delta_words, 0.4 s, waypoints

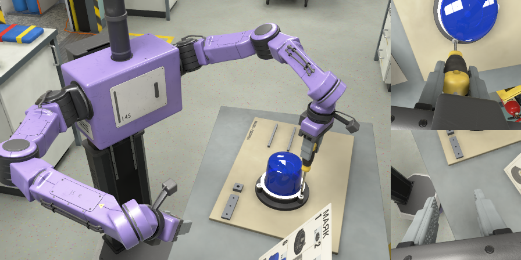R -68 783 660, 36 71 61, 86 0 -50, 50. L 296 783 903, -5 100 5, 68 0 73, 32. Base. Camera 1864, -2 61 79, 100 3 0

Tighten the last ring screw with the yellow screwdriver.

R right 0 L right 1 up 1 away 2 ccw 59 close 32
